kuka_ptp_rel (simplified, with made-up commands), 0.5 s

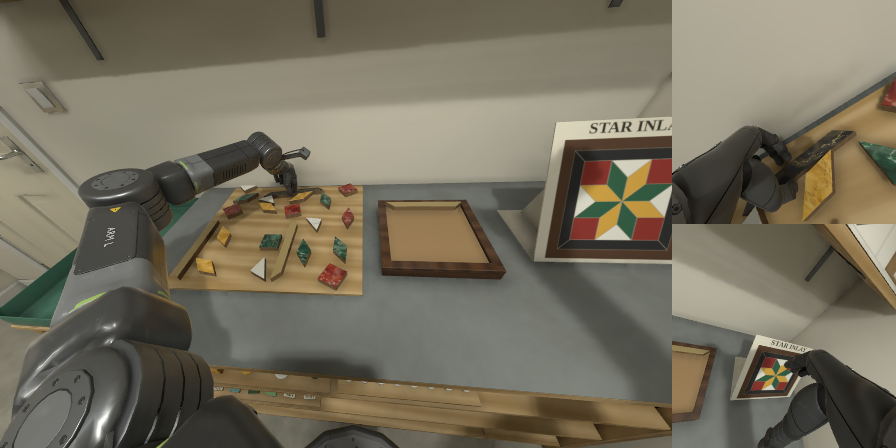R joints 133 18 -81 57 -96 95 -142, 600 -116 1228, 0 0 -100, 100 0 0, 96, tips 15 -12 123, 21 106 124, 4 106 125, -13 107 122, -28 104 102. L joints 112 71 -111 72 71 -55 45, 567 599 868, 0 0 -100, -81 -59 0, 28, tips 15 -26 124, 23 -69 125, 6 -71 125, -10 -40 66, -21 -39 59. Torso joints 199. Base. Head 36 35. Camera 136 54 1290, 58 48 -66, 58 -81 -8

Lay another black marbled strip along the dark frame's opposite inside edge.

L: PTP_REL {A1 0.03, A2 -0.48, A3 0.06, A4 0.26, A5 -1.53, A6 -1.73, A7 3.47}
L: GRIP(28.6)
L: SET_thumb({thumb_x -0.1, thumb_y -2.0, thumb_z 0.7})
L: SET_index({index_x 0.0, index_y 1.1, index_z 0.0})
L: SET_middle({middle_x 0.0, middle_y 2.9, middle_z -0.3})
L: SET_little({little_x -0.9, little_y 0.0, little_z 0.5})
